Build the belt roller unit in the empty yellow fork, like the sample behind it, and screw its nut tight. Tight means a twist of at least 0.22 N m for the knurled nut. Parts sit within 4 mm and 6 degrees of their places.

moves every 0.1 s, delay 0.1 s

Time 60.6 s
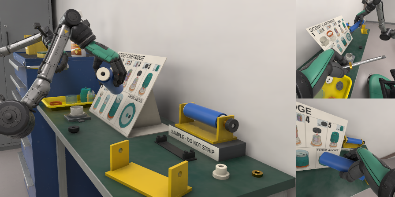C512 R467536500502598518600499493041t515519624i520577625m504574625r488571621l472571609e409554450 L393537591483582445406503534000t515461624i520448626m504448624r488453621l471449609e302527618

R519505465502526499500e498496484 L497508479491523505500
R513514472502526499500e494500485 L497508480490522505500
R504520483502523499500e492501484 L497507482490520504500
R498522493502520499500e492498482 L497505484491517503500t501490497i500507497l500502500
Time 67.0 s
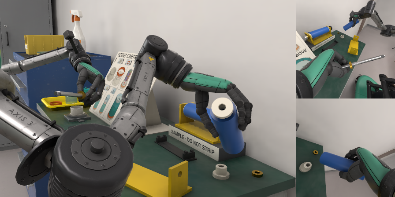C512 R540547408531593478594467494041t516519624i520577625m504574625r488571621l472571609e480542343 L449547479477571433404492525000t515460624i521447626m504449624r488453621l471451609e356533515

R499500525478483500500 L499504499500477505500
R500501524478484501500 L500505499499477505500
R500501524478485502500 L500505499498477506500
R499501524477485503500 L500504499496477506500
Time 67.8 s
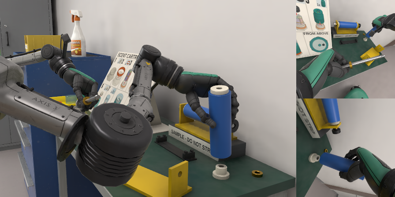C512 R540547427546565439584490553041t516519624i521577625m505573625r488569621l472571609e485539361 L451552477514564425412473461000t515459624i521447626m504449624r488453621l471451609e340531517

R500500512487493503500 L500504498492482506500
R500499508491496502500 L500504499493484505500
L499502499494489504500
R499498501499499500500 L499501499496493503500
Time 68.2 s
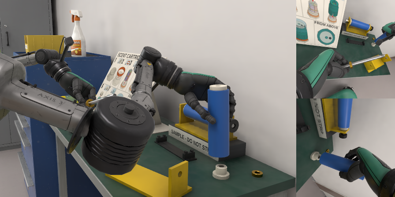C512 R541547432549555432579504561041t516519624i521577625m505573625r488569621l472571609e486538368 L452554477528558423427461444000t515459624i522447626m504449624r488453621l471451609e337531517

R499499499
L500499499500499501500
hold
hold
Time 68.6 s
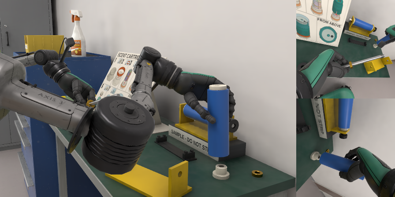C512 R541548432549555433579504561041t516519624i521577625m505573625r488569621l472571609e486538368 L452554477530557423430458442000t515459624i522447626m504449624r488453621l471451609e337531517

hold
R497501500501500501500 Ll502500500
R495504500502500502500
R494506499503500503500
R496507498504501503500
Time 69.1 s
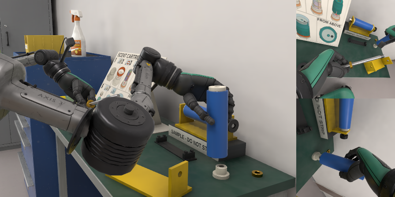C512 R540549432548557433579505561041t516519624i521577625m505573625r488569621l472571609e486538368 L452554477529557423430458442000t515459624i522447626m504449624r488453621l473451609e337531517

R499507497
R503506496501500501500
R505503496 L499499500
R505503496 Lt502492498l499500500
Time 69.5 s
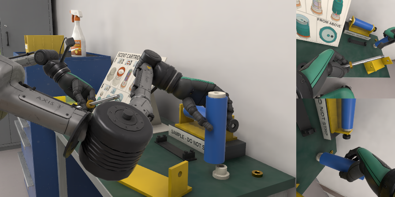C512 R539552431546560435579505561041t516519624i521577625m505573625r488569621l472571609e485539366 L452554477529557423430458442000t515459624i522447626m504449624r488453621l473451609e337531517

R504502497
R504502497
R503501497t499528492m500490497r500499500
R503502497
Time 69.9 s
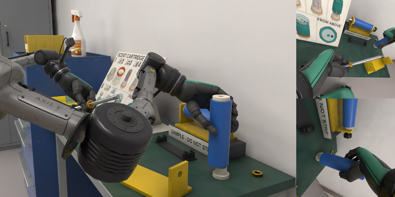C512 R542554430546560435579505561041t516519624i521577625m505573625r488569621l472571609e485540365 L452554477529557423430458442000t515459624i522447626m504449624r488453621l472451609e337531517

R503501498
R504501498
R504501498
R503502497
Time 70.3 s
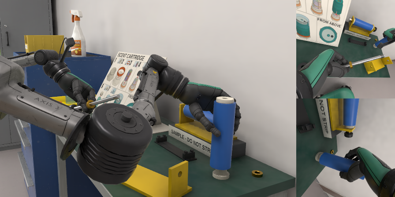C512 R543555429546560435579505561041t514520624i521577625m504573625r487569621l472571609e485540364 L452554477529557423430458442000t516459624i522447626m504449624r488453621l472451609e337531517

R503502497
R503502497
R503501498
R502501498
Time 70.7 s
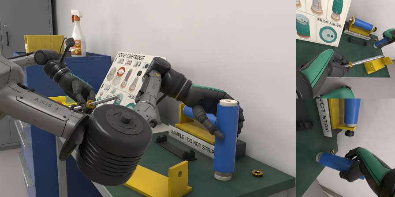C512 R545556428546560435579505561041t514520624i521577625m504573625r487569621l472571609e485540363 L452554477529557423430458442000t516459624i522447626m504449624r488453621l472451609e337531517

R502500498
R501500498
hold
Rt502528492
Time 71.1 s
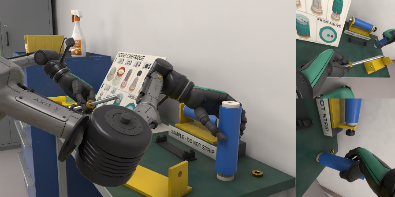C512 R546557427546560435579505561041t514520624i521577625m504573625r487569621l472571609e485540363 L452554477529557423430458442000t516459624i522447626m504449624r488453621l472451609e337531517

hold
hold
R500500500e501497499
R500502500
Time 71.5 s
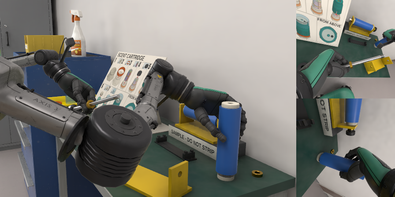C512 R546557427546560435579505561041t515520624i521577625m504573625r487569621l472571609e485540362 L452554477529557423430458442000t516459624i522447626m504449624r488453621l472451609e337531517

R500504500
R499505500
R499504500
R499502500
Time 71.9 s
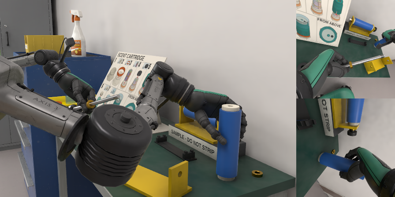C512 R546559427546560435579505561041t515520624i521577625m504573625r488569621l472571609e485540362 L452554477529557423430458442000t516459624i522447626m504449624r488453621l472451609e337531517

hold
hold
hold
R501499498502501502500
R502496496504502504500
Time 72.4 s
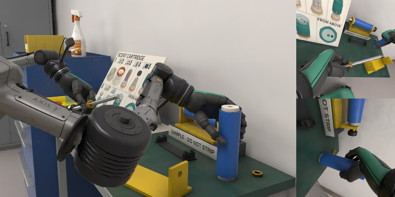C512 R546559427546560435579505561040t515520624i520577625m504573625r487569621l472571609e485540362 L452554477530557423430458442000t516459624i522447626m504449624r488453621l472451609e337531517

R505494492508503506500
R508493489511504508500
R508493486513505509500
R508495486513506508500
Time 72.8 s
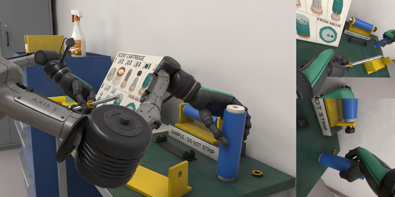C512 R547559425540568439581505559040t515520624i520577625m504573625r488569621l472571609e485539360 L452554477529557423430458442000t516459624i522447626m504449624r488453621l472451609e337531517

R507497486513506508500
R507498486513505508500
R506499485514505508500
R506501485514505507500
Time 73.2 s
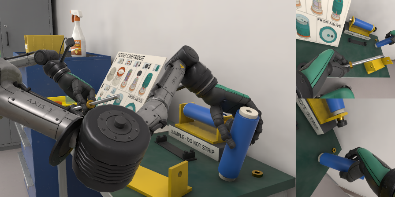C512 R551558420525584451585505553040t515520624i520577625m504573625r488569621l472571609e485538355 L452554477529557423430458442000t516459624i522447626m504449624r488453621l472451609e337531517

R505502485514506507500
R504502485514506507500
R504504485514505507500e495498480
R503505485514505507500e494498479
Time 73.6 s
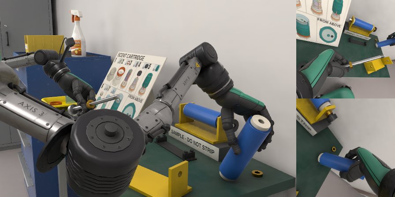C512 R552560414513594468588504547041t515520624i520577625m504573625r488569621l472571609e483539349 L452554477529557423430458442000t516459624i522447626m504449624r488453621l472451609e337531517

R502506485514505506500e493499479
R502506485515506506500 Le499496501
R501508486515506506500
R501508486515505505500 Li498509497l501501500
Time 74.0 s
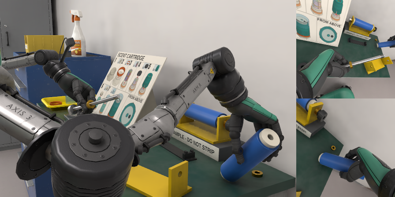C512 R553563409502599487591504542041t515520624i520577625m504573625r488569621l472571609e480538340 L452554477529557423430458442000t516459624i522447626m504449624r488453621l472451609e337531517

R499510487514505505500
R500509487515505505500
R500509488515503505500
R502509488515502505500 Lt503491497i500510496m500501500l499500500
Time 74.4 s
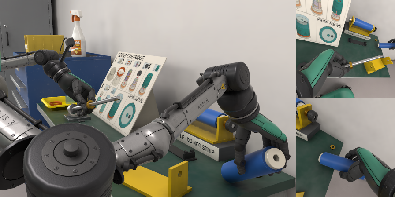C512 R553568405494599508593503536041t515520624i520577625m504573625r487569621l472571609e476539332 L452554477529557423430458442000t515459624i521447626m504449624r488453621l473452609e337530517

R502510489515501505500
R502511489516500505500
R502511490516500505500
R502512491516500505500
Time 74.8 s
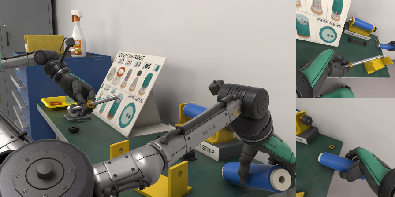C512 R554572401487595530594502535041t515520624i520577625m504573625r487569621l472571609e471543328 L452554477529557423430458442000t516459624i522448626m504450624r488453621l472451609e337530517

R502512492515500504500
R502512492515501504500
R501509494513501504500
R501506496509500503500
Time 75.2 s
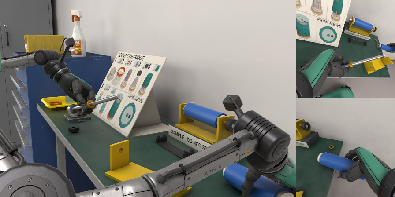C512 R555577399481585549594500535041t514520624i520577625m504574625r487569621l472571609e466549329 L452554477529557423430458442000t516459624i522448626m504450624r488453621l472451609e337530517

R500502498505500501500
hold
R499499500500500500500
hold
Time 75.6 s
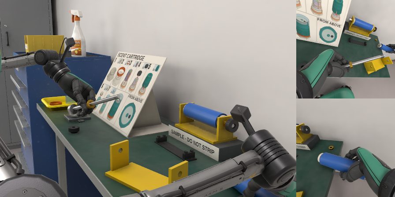C512 R555579398479579557594500535041t514520624i520577625m504574625r487569621l472571609e465552330 L452554477529557423430458442000t516459624i522448626m504450624r488453621l472451609e337530517

Lt502491497i498509497l501501500
hold
R500496500 L499500499
R499493500 L498502498501499500500
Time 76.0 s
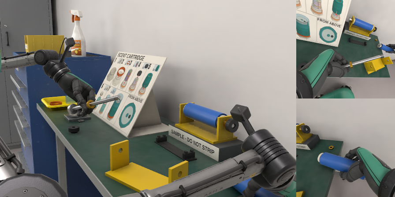C512 R555579398479580557594500535041t514520624i520577625m504574625r487569621l472571609e465552330 L452554477529557423430458442000t516459624i521447626m504450624r488453621l472452609e337530517

R499487500 L497505497503499501500
R498482500 L497507496505499501500
R495474501500499499500 L497509494506500501500
R491468503501497498500 L496511492507500502500
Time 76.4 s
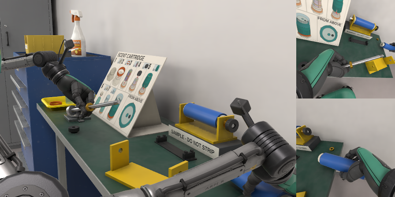C512 R555575398479580557594500535041t514520624i520577625m504574625r487569621l472571609e465551329 L451556476530560426431460440000t516459624i521447626m504450624r488453621l473452609e337531517

R484462506501496496500 L496512492507500502500
R477459508501494495500 L496512493507500502500t502491497l499500500
R469462511502492494500 L496512493507500502500
R463467514503491492500 L495512493508499502500
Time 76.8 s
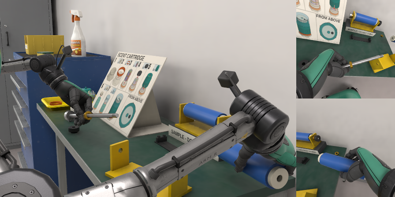C512 R549561400480580556592495540041t514520624i520577625m504574625r487569621l472571609e464549326 L450562473528567432432464436000t516459624i521447626m504450624r488453621l473452609e338532517

R457477516503489491500t503527493i500483496 L496513492508499502500
R453484518503488491500 L496512492507500502500
R450492519504487491500 L496512492507500502500
R449498519505487490500 L496512493507500502500
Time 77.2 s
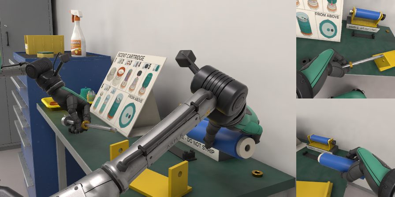C512 R533551406482581556584483552041t514520624i521577625m504573625r487569621l472571609e458553323 L448568470526575439434468432000t516459624i521447626m504450624r488453621l472452609e340533516

R448504519505487490500 L496511493506499502500
R450507518505488491500 L497509495505499502500
R455510516505489492500 L497506496504500501500
R463510514505491493500 L498503497503500501500
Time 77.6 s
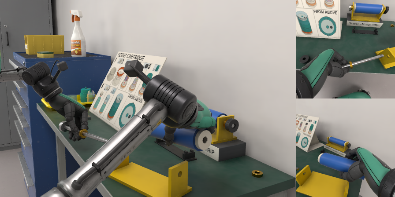C512 R512553414484580558571468563041t514519624i521577625m504573625r487569621l472571609e445561323 L447573468525581446435473429000t516459624i521447626m504450624r488453621l472452609e343535516

R473509510504493496500 L499501498
R483506506502495498500
R492503502
R497500501
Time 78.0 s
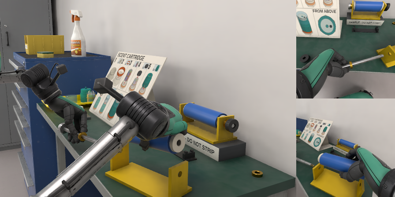C512 R501556419484578560561460568041t514519624i521577625m504573625r487569621l472571609e436565324 L447574467524582448435474428000t516459624i521447626m504450624r488453621l472452609e344536515

hold
R499499500
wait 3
R500497499499499498500 L500498499
R500496498498498497500 L501497498501501500500
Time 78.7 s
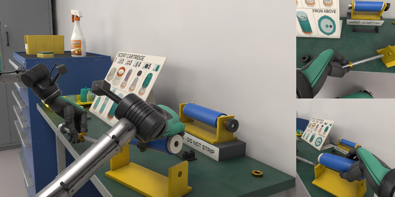C512 R500557419483578560561460569041t514519624i521577625m504573625r487569621l472571609e436565324 L447574467524582448435474428000t516459624i521447626m504450624r488453621l472452609e344536515

R501495497496498495500 L503496497t501491497
R501497496495498495500t504528492m500490497r501499500 L504496496
R500502498496498495500 L503496496e507497501
R499507499498499497500 L502496497
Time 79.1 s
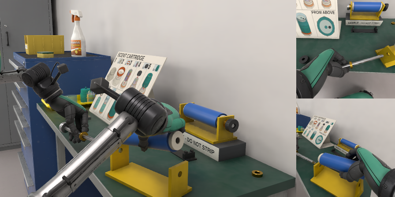C512 R500556418486582556557460572041t515519624i521577625m504573625r488569621l472571609e438564323 L448573466523583449435474429000t515459624i521447626m504450624r488453621l472452609e346536515

R499511500498500498500 L501497499500501501500
R499511500
R497509501499500499500
R497505502
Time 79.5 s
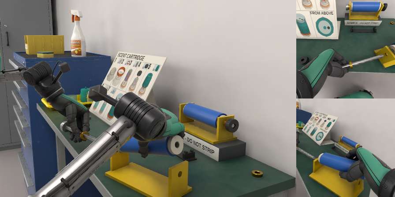C512 R500561418489584553555461574040t516520624i521577625m504573625r488569621l472571609e437564322 L449573465522583448434474429000t515459624i521447626m504450624r488453621l472452609e347535516

R496502503
R497501503501500501500
R498503501502500502500
R499506500504500504500
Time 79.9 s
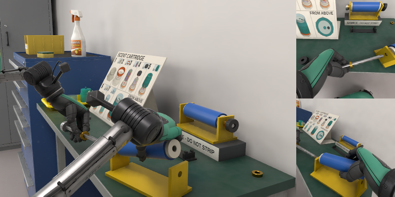C512 R499563419489584553555461574040t515520624i521577625m504573625r488569621l472571609e435565322 L449573465522583448434474429000t515459624i521447626m504450624r488453621l472452609e347535516

R500508499505500505500
R500508499505500505500
R500507499505500505500
R500507499504500504500e496502501
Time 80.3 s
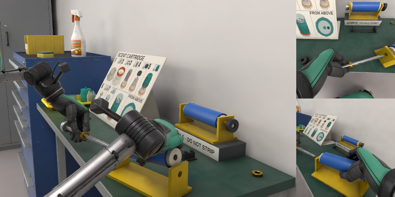C512 R499566419484580558557460572040t515520624i521577625m504573625r488569621l472571609e433566324 L449573465522583448434474429000t515459624i521447626m504450624r488453621l472452609e347535516

R500507499504500504500e496501501
R500506499503500503500
R500506499503500503500
R500506499503500503500
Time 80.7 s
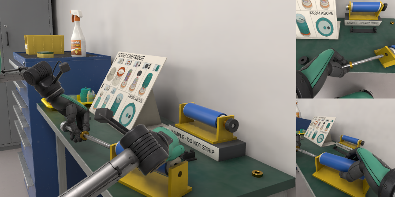C512 R499569419479576562559459569040t515520624i521577625m504573625r488569621l472571609e431567324 L449573465522583449434474429000t515459624i521447626m504450624r488453621l472452609e347535516

R500504499503500503500
R500502499
R500500499501500501500
Li499510496l499499500
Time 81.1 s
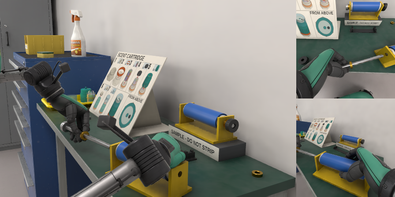C512 R499571419477573565561459568040t515520624i521577625m504573625r488569621l472571609e430568325 L449573465522583448434474429000t515459624i521447626m504450624r488453621l472452609e347535516

Rt502528493m500491498r499499500
hold
hold
L500499499500500499500
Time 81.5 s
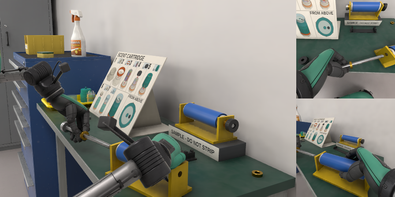C512 R499571419476572565561459568041t515520624i521577625m504573625r488569621l472571609e430568326 L449573465522583448434474429000t515459624i520448626m504450624r488453621l471451609e347535516

R500499499500499500500 L501499498
L501500497499499499500
R500498499500499501500 L502501496499499498500
L503501496
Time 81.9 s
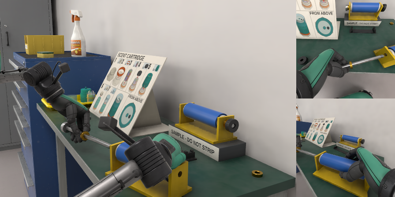C512 R499571419476572565560459568041t515519624i521577625m503573625r487569621l472571609e430568326 L449573465523582448434474429000t515459624i520448626m504450624r488453621l471451609e348536515

L503499496
L503498497
R499499499501500500500 L503498497
L503499496
